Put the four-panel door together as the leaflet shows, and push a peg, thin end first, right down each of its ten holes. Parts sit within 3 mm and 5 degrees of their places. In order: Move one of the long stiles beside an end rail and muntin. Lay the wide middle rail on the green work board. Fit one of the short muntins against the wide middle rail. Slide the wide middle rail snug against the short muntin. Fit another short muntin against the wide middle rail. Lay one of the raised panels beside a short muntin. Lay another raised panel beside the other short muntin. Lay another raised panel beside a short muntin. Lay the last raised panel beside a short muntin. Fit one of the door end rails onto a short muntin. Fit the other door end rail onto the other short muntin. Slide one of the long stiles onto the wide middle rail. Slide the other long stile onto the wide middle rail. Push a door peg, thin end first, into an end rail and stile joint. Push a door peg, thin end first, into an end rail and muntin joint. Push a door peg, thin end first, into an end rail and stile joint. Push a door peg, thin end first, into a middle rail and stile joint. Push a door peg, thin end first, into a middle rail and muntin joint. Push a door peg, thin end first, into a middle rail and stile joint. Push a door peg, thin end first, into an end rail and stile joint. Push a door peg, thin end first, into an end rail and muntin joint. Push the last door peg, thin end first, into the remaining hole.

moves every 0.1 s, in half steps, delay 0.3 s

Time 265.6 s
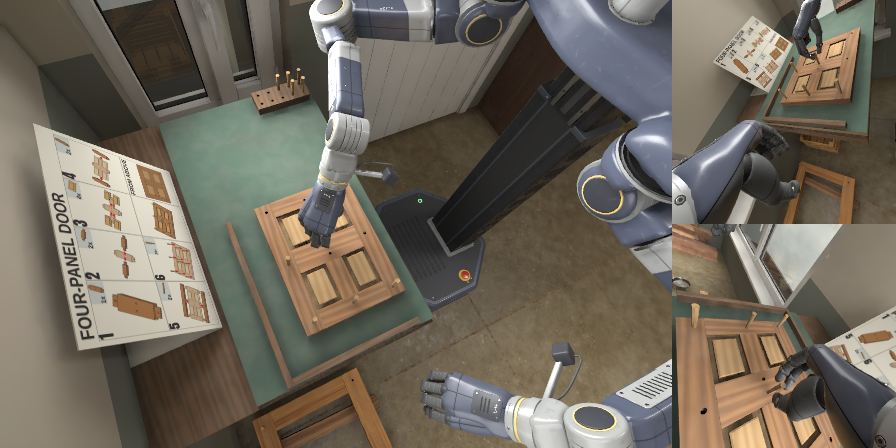C567 R513684321502600496461497408015t515532624i524564626m506561625r490542562l478539556e515638426 L566671243500600500594500465045t514483625i521422626m504423626r487422622l472420609e664623253

R501492502l500500501
R501484502r500499501l500500501
R502472503r500499501e494480499
R499464508e494474505
R490466536500498500500r500499501
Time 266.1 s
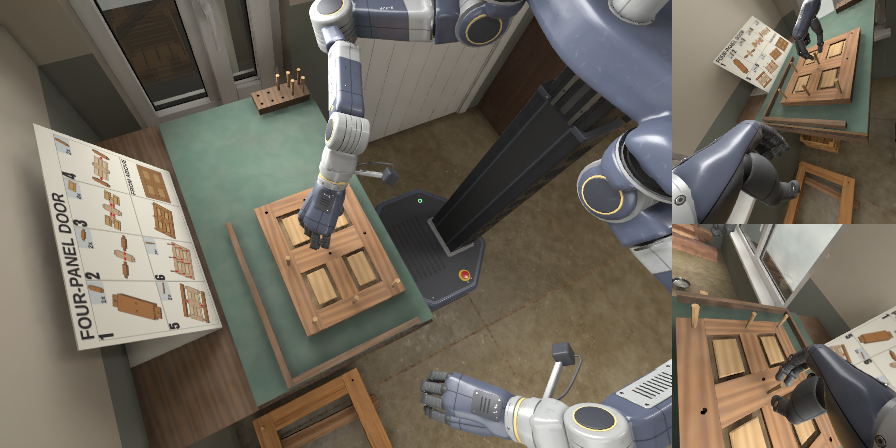C567 R513684321502600496461497408020t515529624i524565626m506565625r490542564l478539559e515637426 L566671243500600500594500465045t514483625i521422626m504423626r487422622l472420609e664623253

R481470566500494500500
R476476588500492500500
R473484598503492500500e528494590
R472486599503492500500e534490588
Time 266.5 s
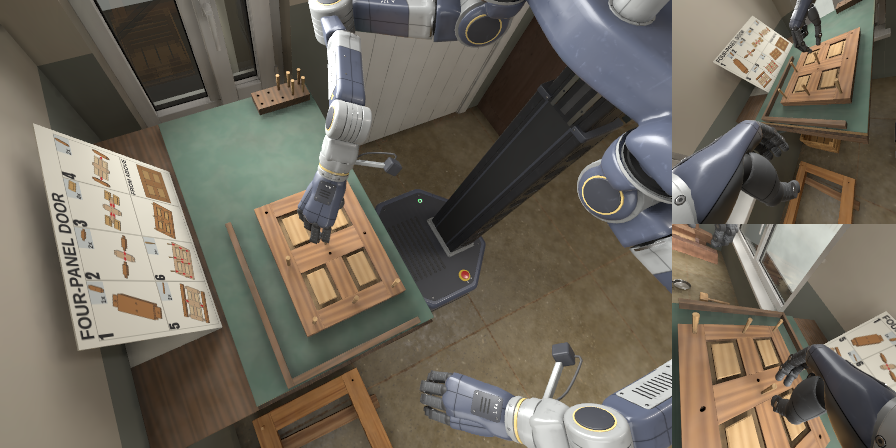C567 R512677324502600496461497408020t515529624i524565626m506565625r490540566l478539559e514633429 L566671243500600500594500465045t514483625i521422626m504423626r487422622l472420609e664623253

R472488599502492499500e542496584
R472490599500492500500e548504577
R472494599501492502500e552506571
R472498599503492500500
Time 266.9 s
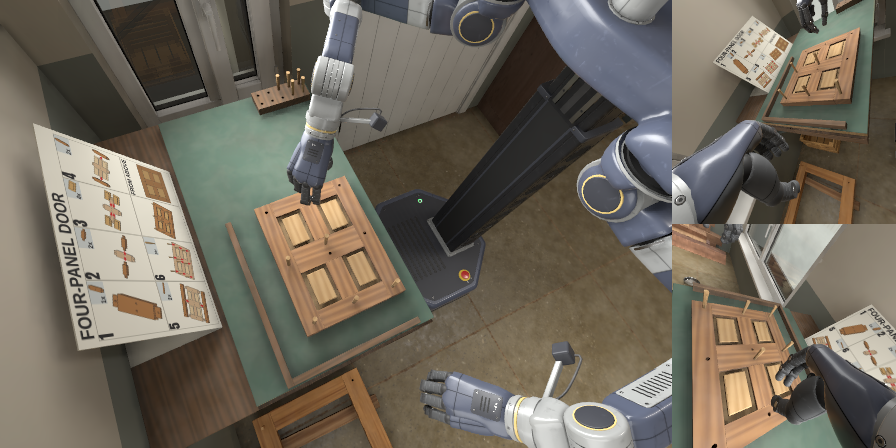C567 R506673345501600497467497406020t515529624i524565626m506565625r490540566l478539559e520632449 L566671244500600500594500465045t514483625i521422626m504423626r487422622l472420609e664623253

R472500599502492499500
R472500599502492499500
R472500599503492500500e547506539
R472498599501492502500e542500533
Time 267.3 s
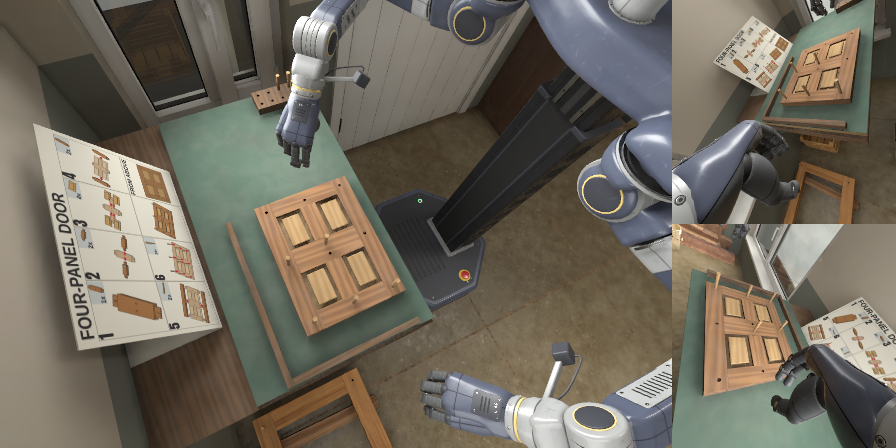C567 R499672367501600497473498404020t515529624i524565626m506565625r490540566l478539559e532633465 L566671244500600500594500465045t514483625i521422626m504423626r487422622l472420609e664623253

R472500599501492502500e537500527
R473502598503492500500e532502521
R473506598503492500500e524502514
R472508599503492500500e523502513
